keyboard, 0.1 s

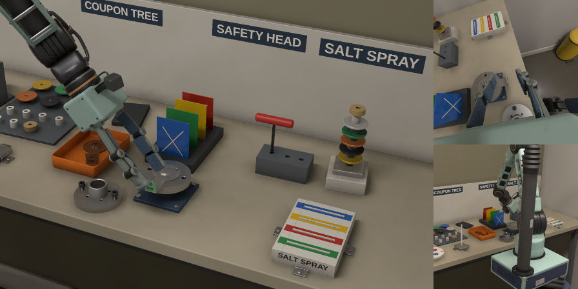R -109 675 1023, 59 77 -23, -37 0 -93, 56. Base. Camera 775, 2 52 86, 100 -3 0

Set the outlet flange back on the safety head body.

> a3 r6 w1
